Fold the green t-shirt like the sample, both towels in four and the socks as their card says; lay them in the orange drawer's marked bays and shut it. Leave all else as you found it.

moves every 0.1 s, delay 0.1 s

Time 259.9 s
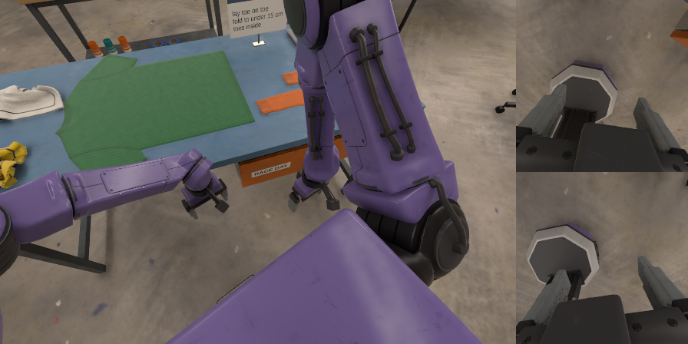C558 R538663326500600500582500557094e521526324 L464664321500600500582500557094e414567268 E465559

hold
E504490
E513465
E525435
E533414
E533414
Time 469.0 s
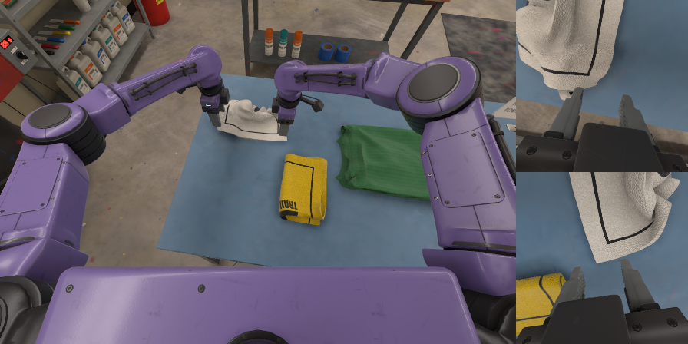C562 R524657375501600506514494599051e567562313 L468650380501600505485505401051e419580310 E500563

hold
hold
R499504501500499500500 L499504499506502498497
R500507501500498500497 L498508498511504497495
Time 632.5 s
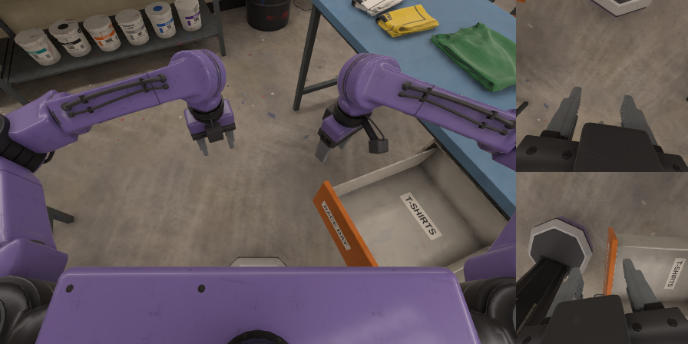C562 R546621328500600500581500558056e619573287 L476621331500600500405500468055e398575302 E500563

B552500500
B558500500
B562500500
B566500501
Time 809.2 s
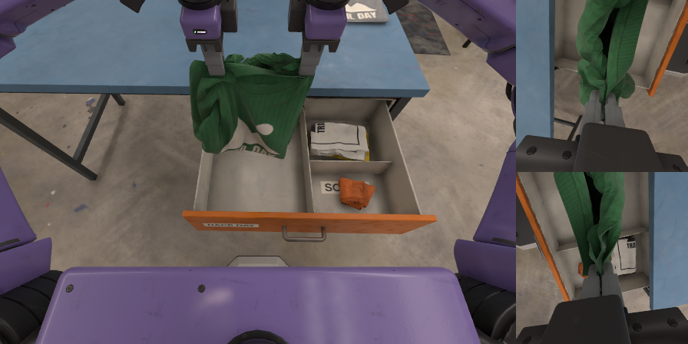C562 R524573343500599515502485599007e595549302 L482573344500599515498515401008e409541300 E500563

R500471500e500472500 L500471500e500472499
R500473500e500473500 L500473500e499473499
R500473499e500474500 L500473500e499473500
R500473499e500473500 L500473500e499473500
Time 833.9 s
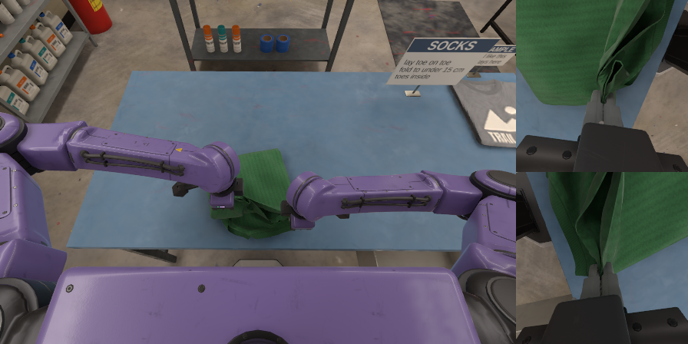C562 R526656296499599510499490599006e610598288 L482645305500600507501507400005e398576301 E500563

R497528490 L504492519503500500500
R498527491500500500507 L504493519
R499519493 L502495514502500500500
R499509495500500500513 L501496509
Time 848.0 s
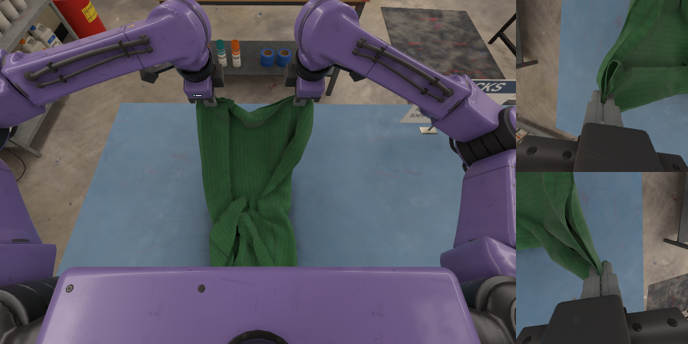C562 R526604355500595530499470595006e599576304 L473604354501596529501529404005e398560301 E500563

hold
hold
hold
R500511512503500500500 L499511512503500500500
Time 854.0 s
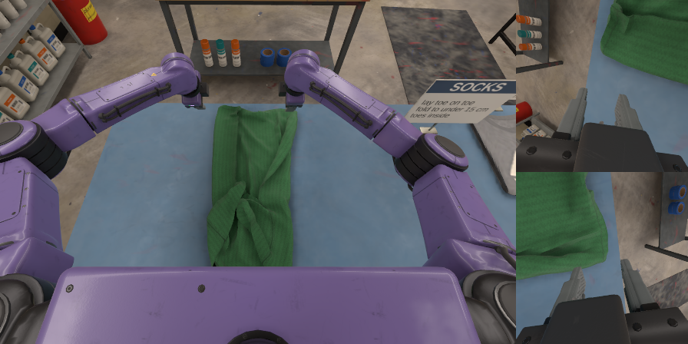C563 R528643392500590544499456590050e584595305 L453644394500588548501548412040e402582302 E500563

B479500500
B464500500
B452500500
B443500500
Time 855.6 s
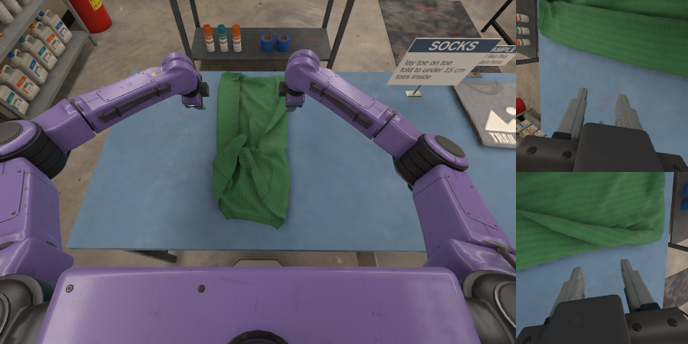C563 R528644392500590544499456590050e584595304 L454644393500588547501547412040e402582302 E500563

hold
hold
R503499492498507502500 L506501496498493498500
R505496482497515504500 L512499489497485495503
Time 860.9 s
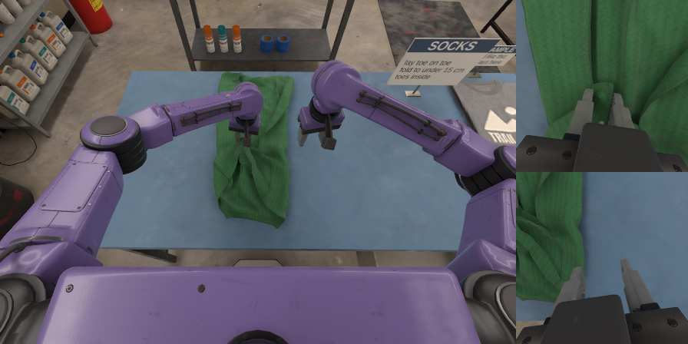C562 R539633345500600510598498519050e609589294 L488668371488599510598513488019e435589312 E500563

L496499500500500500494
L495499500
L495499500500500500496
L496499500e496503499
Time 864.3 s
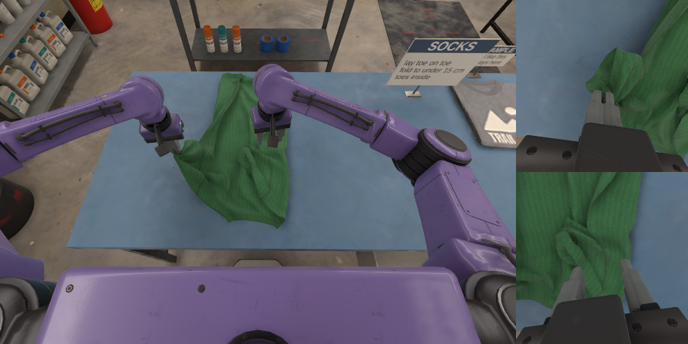C562 R508640351500600509598498519050e584593307 L439643343500600505599499514003e380574284 E500563

R466509506e467503506 L468510481500496500500
R468508506e469503504 L470510483
R478506504 L479507488499498500500
hold
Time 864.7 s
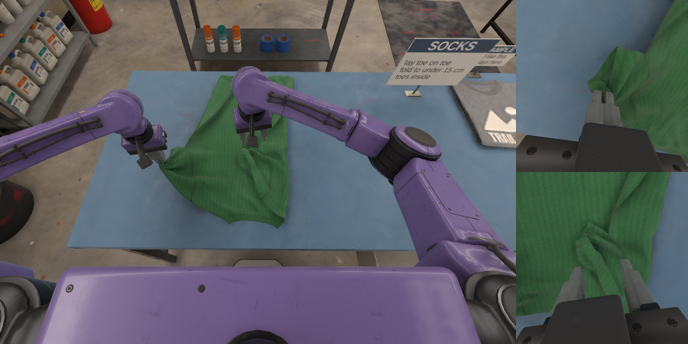C562 R497643353500600509598498519050e572594309 L428647337500600505598499518003e374574274 E500563

hold
R501500500
hold
hold
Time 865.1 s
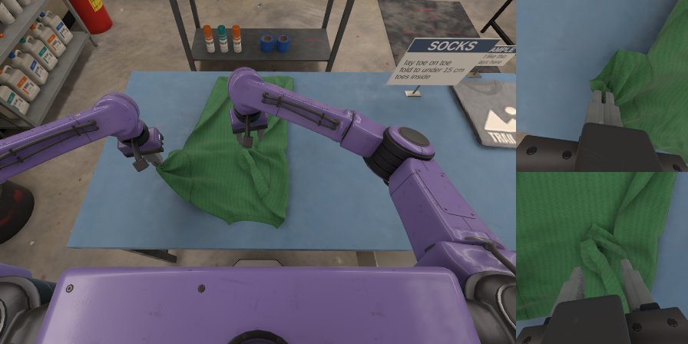C562 R495644353500600510598498519050e569594309 L427647336500600504598499518003e373574271 E500563

hold
L499500499
R500499499
hold
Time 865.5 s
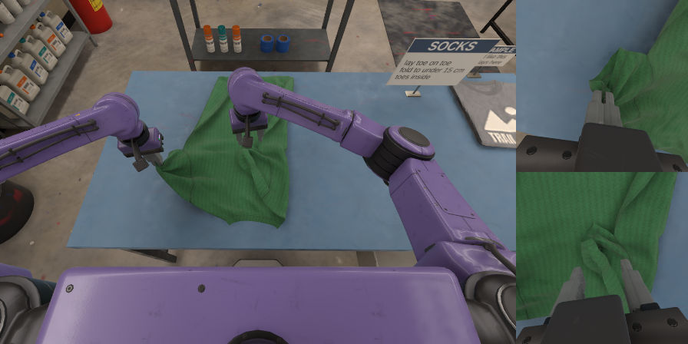C562 R495644353500600510598498519050e570594309 L427647336500600504598499518003e373574272 E500563

hold
hold
hold
R495513502500501500500 L500499500
R490527504500502500500
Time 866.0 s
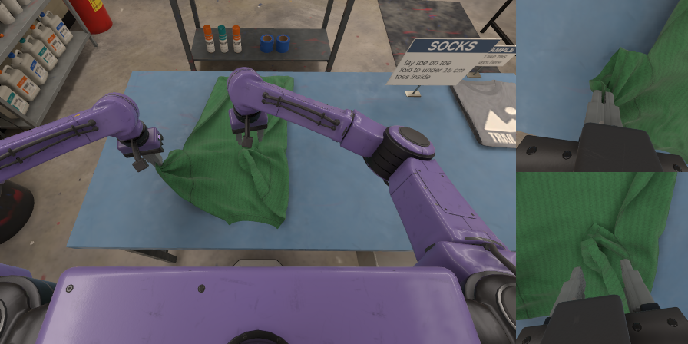C562 R495643353500599510598498519050e570594309 L427647336500600504598499518003e373574271 E500563

R486538505500503500500e481516495
R486539505500503500500e481517493
R490533503e486514494
R495526501e492511495
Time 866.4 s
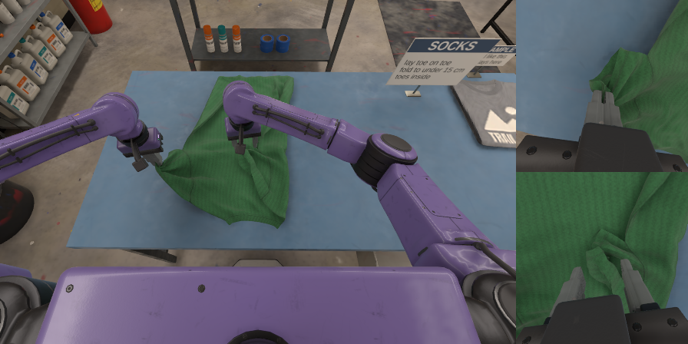C562 R490656355501600509599498515050e564598308 L427647336500600504598499518003e373574271 E500563

R499521500e497510495
R500520500501500501497
R500519500
R500519500
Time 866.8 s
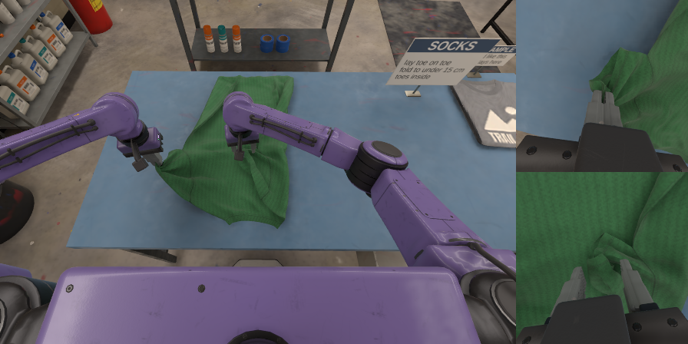C562 R490663355500600510599498515047e561602306 L426647336500600504598499518003e373574271 E500563

R500513500
hold
hold
R501500500500500500493
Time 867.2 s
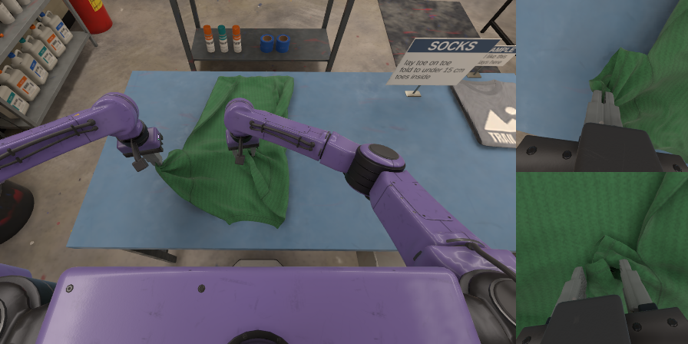C562 R490668355500599510599499515047e561603306 L427647336500600504598499518003e373574271 E500563

hold
hold
hold
R500500499500500500492 L500500500
hold
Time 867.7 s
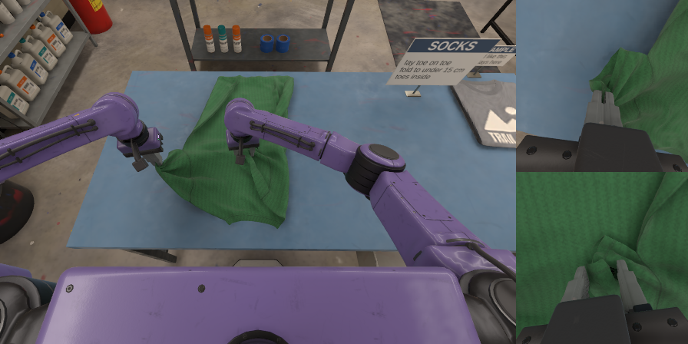C562 R490668355500599510599499515040e561603306 L427647336500600504598499518003e373574271 E500563

hold
hold
R500499500500500500493
hold
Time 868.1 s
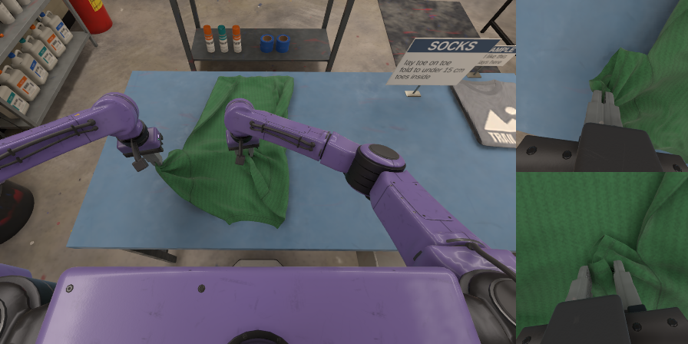C562 R490668355500599510599499515025e561603306 L426647336500600504598499518003e373574271 E500563

hold
R500500500
R500500500500500500490
R500500500500500500490
hold
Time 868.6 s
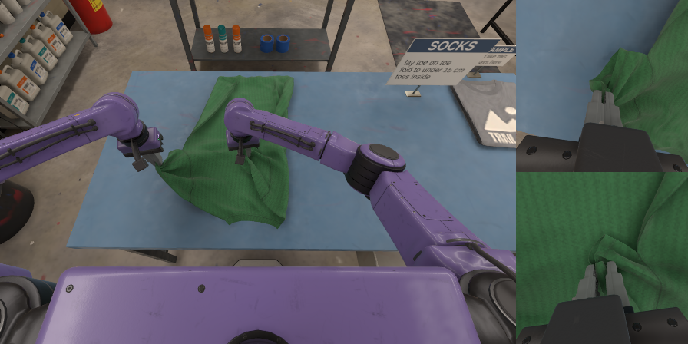C562 R490668355500599510599499515016e561603306 L426647336500600504598499518003e373574271 E500563

hold
R500500500500500500494
hold
R500500500500500500495
R500500500500500500495
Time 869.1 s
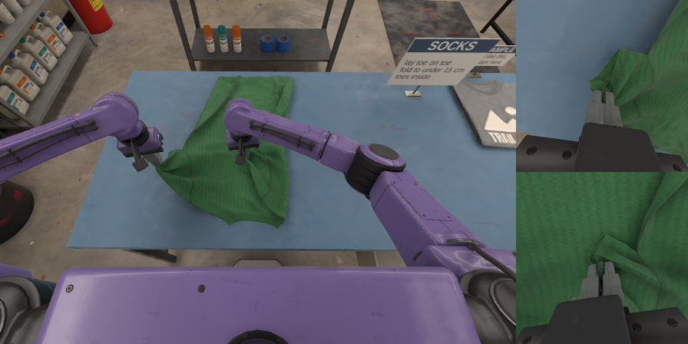C562 R490668355500599510599499515009e561603306 L426647336500600504598499518003e373574271 E500563

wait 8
R501500500
hold
hold
R501500500
hold
hold
R509488496500501500500
R518476493500502500500e525496501
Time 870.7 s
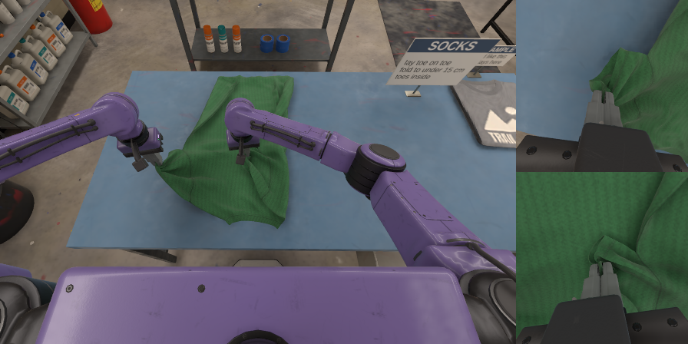C562 R490668355500600510599499515005e561603306 L426647336500600504598499518003e373574271 E500563

R526467490500503500500e534492502
R528466489500503500500e533491501
R528466489499503500500e532488501
R527467489499503500500e531487500
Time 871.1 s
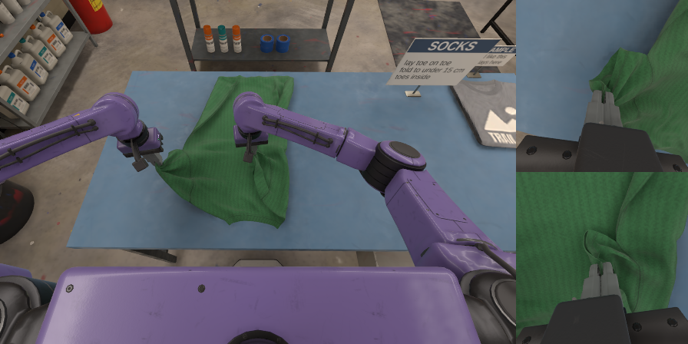C562 R497659352500599511599499512005e571601306 L426647336500600504598499518003e373574271 E500563

R531473489498504500500e532488498 L498501498
R535481489498505500500e536490494 L498502497
R540487488498506500500e537492491 L498502495
R541488489498506500500e536492489 L498502495
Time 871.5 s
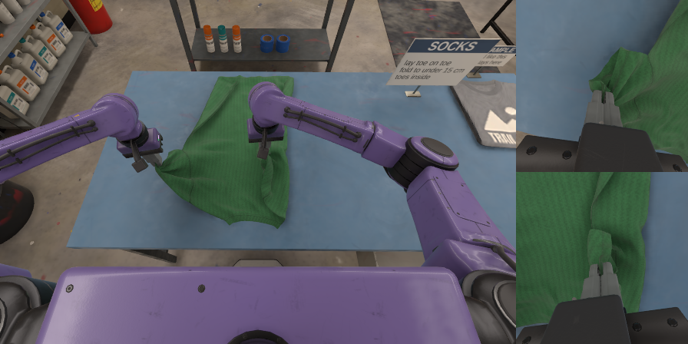C562 R508649348499600510600500508005e583597305 L426648335500600504598499519003e373574271 E500563

R541488489498506500500e535493487 L497502495
R540488489497506500500e534491486 L497503496
R540488489497506500500e534489485 L497503496
R540488489498506500500e533489483 L497502496
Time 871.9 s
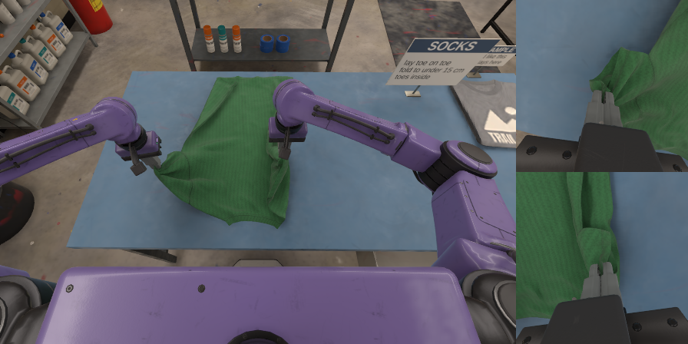C562 R522645345499600508600500501005e596595301 L425649334500600504598499519003e372575269 E500563

R541488489498506500500e532490481 L497502495
R540490488498506500500e531491479 L498502495
R540497488498505500500e529493477 L498503495
R538506488499504500500e528495475 L497503496
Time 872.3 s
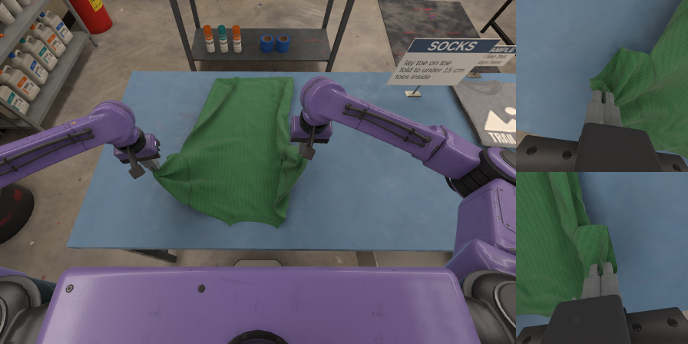C562 R536641341500600506600501494005e608591294 L424650332500600504598499518003e372575268 E500563

R538512488499503500500e526499473 L497503496
R537514488500503500500e525499471 L497502495
R538514487500503500500e524499469 L497502495
R538514487500503499500 L497502495
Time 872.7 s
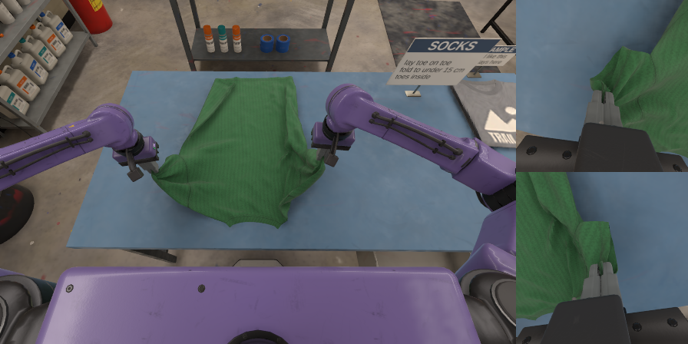C562 R549643337500600505599501490005e617590284 L423650331500600504598499519003e371575266 E500563

R538514487499503499500 L497503495
R537514488499503500500 L497503496
R537514488500503500500 L497503496
R535513488500503500500 L498503496
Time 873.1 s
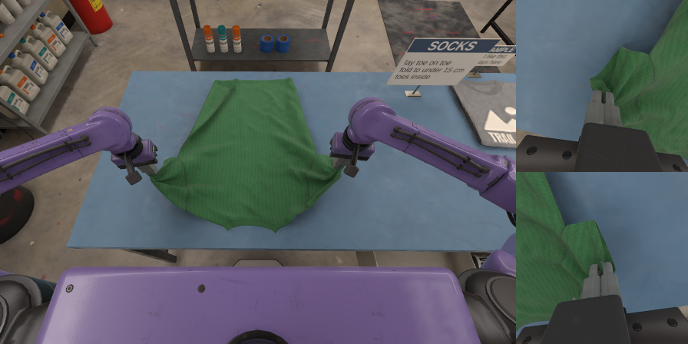C562 R562648332500600505599500486005e625588274 L422651329500600504598499518003e370575265 E500563

R525509491
L499500498
hold
L499500500
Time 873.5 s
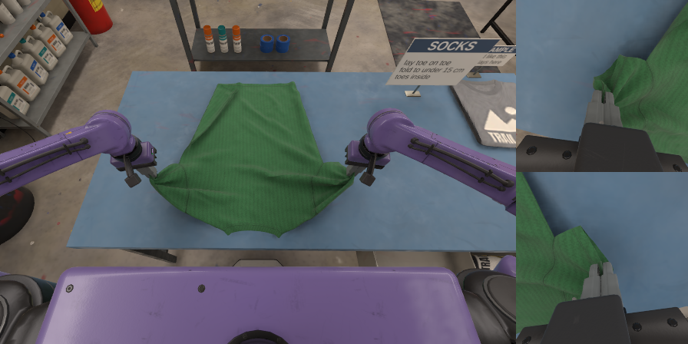C562 R572652329500600505599501484005e629585266 L422652329500600504598499519003e370575264 E500563

hold
hold
hold
hold
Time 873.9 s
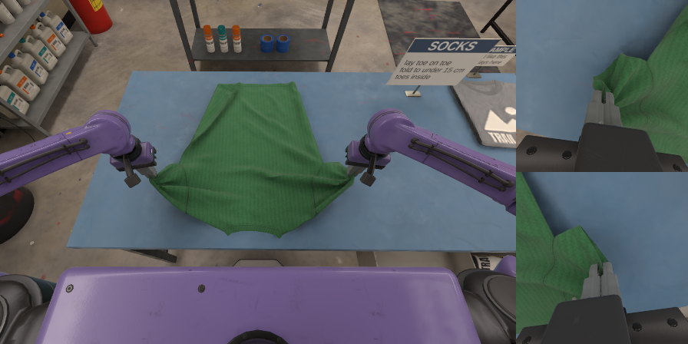C562 R572652329500600505599500484005e629585266 L422652328500600504598499519003e370575264 E500563

L501500500
hold
hold
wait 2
R510509498 L495499497
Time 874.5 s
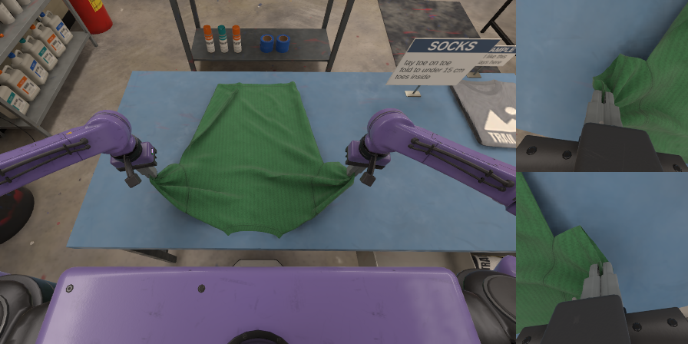C562 R572652329500600505599501484005e629585266 L422652328500600504598499518003e370575264 E500563

R518517496 L493497494
R518517495 L500488494500501500500
L512477496500503500500
R504503499 L520470499500504500500
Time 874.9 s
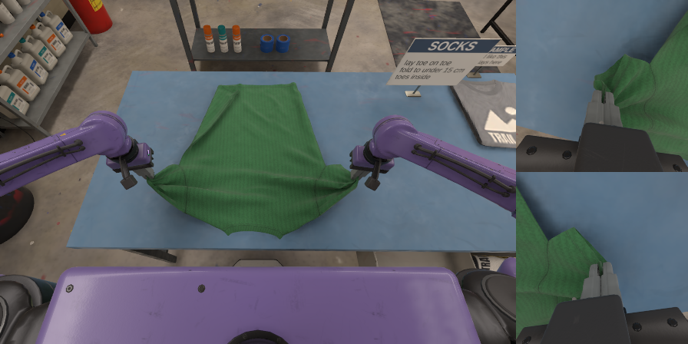C562 R576657328500600505599501484005e630584264 L421650327500600505598499518003e370574261 E500563

L523468501500505501500
L523468501500505501500
L524467501500505500500
L526471500500504500500
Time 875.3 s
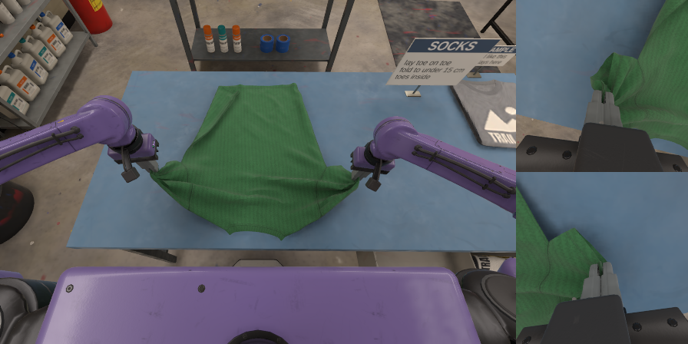C562 R577657328500600505599501484005e630584263 L429639327499600505599500512003e370572264 E500563

L529476500499504500500e509497520
L531480501499505500500
L531482501499505500500
L531481501500505500500
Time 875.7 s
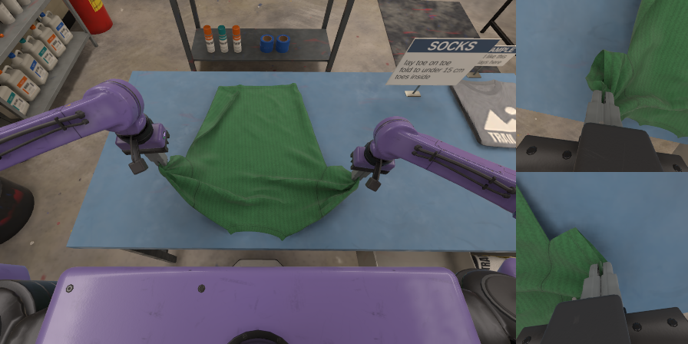C562 R577657328500600505599501484005e630584263 L439630327500600504600500506003e373571271 E500563

L532482500500505500500
R500499499 L538485500500507500500
L544490500500509500500e524496535
L548493501500511500500e528499537
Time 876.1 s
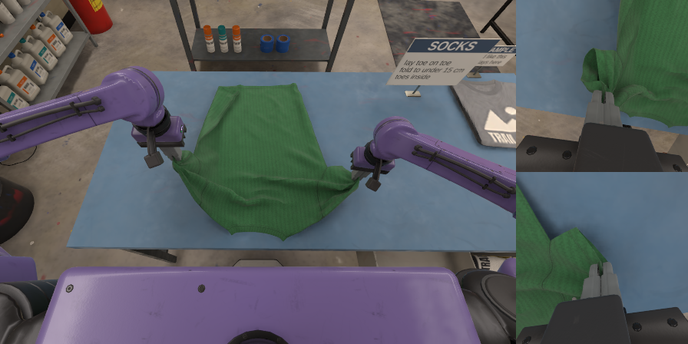C562 R577657328500600505599500484005e630584263 L451624327499600504600501499003e378568281 E500563

L550496501500512500500
L550501501500512500500
L550508500500511500500
L550513500501511500500e539507532
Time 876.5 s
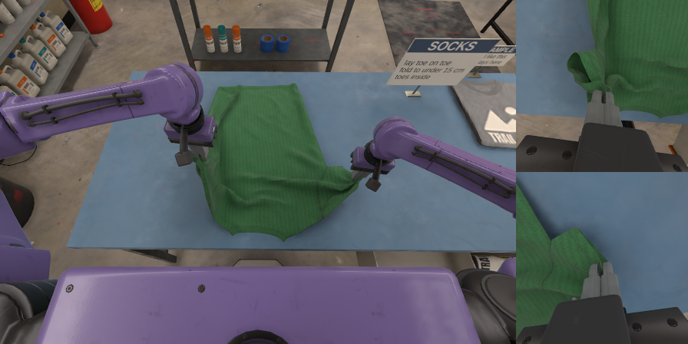C562 R577657328500600505599500484005e630584263 L468624327499600504599501485003e389567294 E500563

L548515501501511500500e537511528
L543518501500511500500e535513524
L537520501500510499500e530513517
L532522500500509499500e527514514
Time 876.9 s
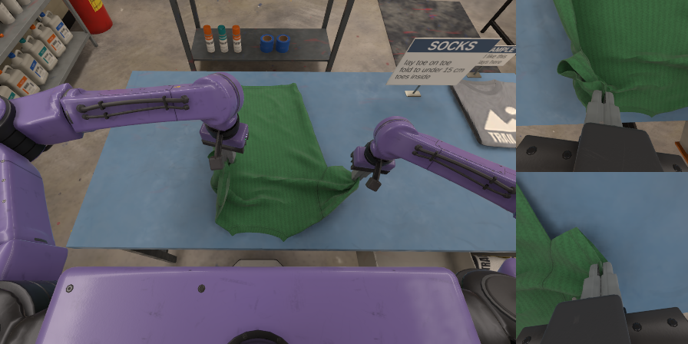C562 R577657328500600505599501484005e630584263 L485629328499600504596502473003e402569304 E500563

L530522499501509500500e526515512
L530522499501509500500e528516511
L531524500500509500500e529517510
L530530500500510500500e529520508
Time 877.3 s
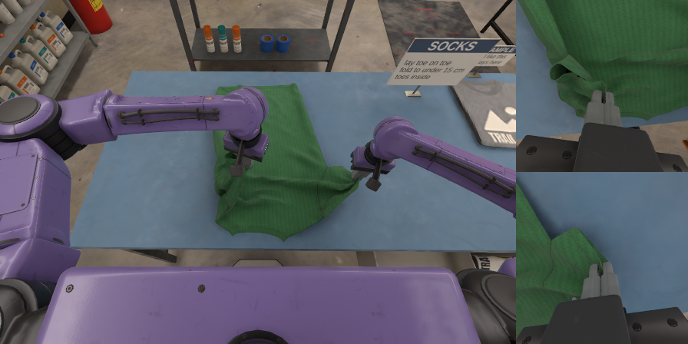C562 R577657328500600505599500484005e630584263 L496637327499600505593502462003e413574309 E500563

L530537500500510500500e527526505
L529541500501511500500e529529503
L528543500501511500500e528528501
L523542500501510500500e525526499
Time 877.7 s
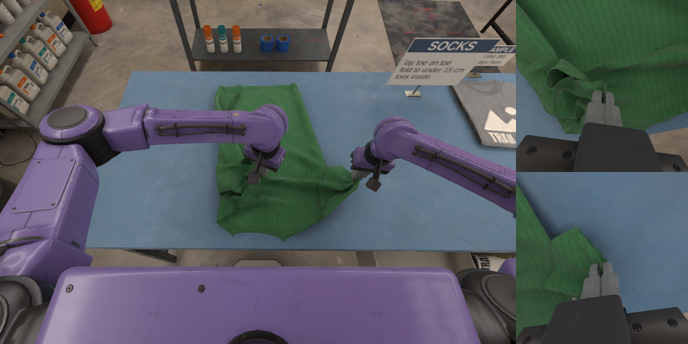C562 R577657328500600505599501484005e630584263 L506649327499600504587503451003e423582311 E500563

L518540500500509500500e520524497
L514539500500508499500e515524495
L510536500500507500500e513523494
L506526500501505500500e509515496
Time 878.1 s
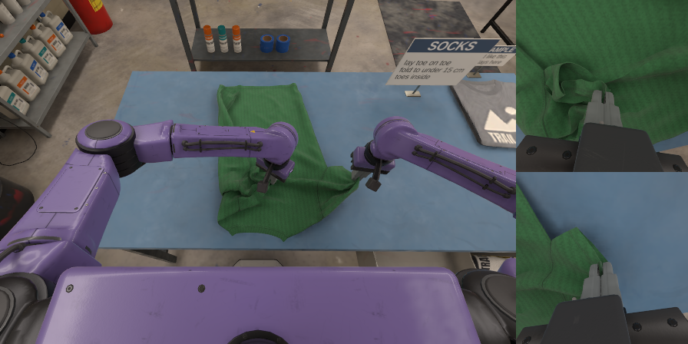C562 R577657328500600505599501484005e630584263 L513663327499600504582503442003e432591311 E500563

Le503507498
hold
hold
L500500500
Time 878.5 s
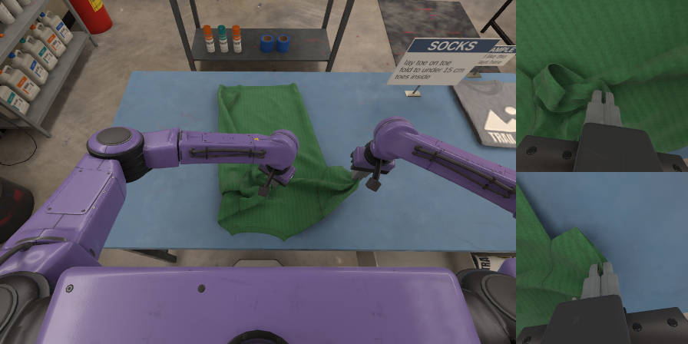C562 R577657328500600505599501484005e630584263 L514668327499600505580503440003e434594310 E500563

hold
hold
hold
L498503500
L498505500500500499510
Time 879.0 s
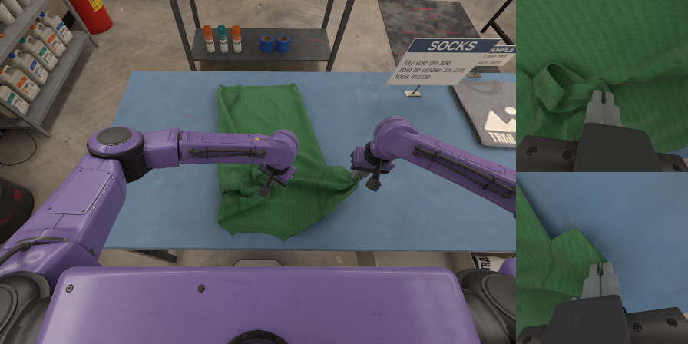C562 R577657328500600505599501484005e630584263 L514668327499600505580504440003e434594310 E500563

L500505498
L503503497500500500517
L505501495
L507500495
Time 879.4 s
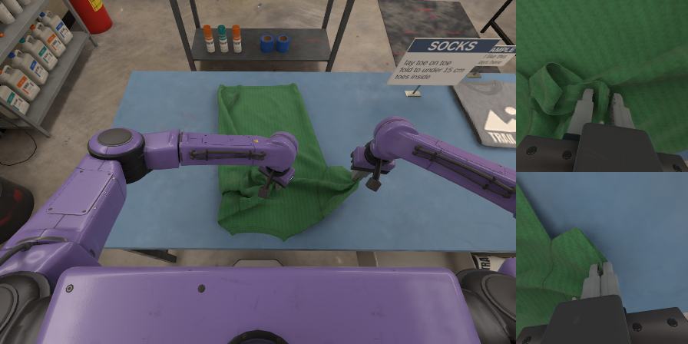C562 R577657328500600505599500484005e630584263 L515669327500600505580503440026e434595310 E500563

L509499493
L512499491
L513499489e510503499
L514497489
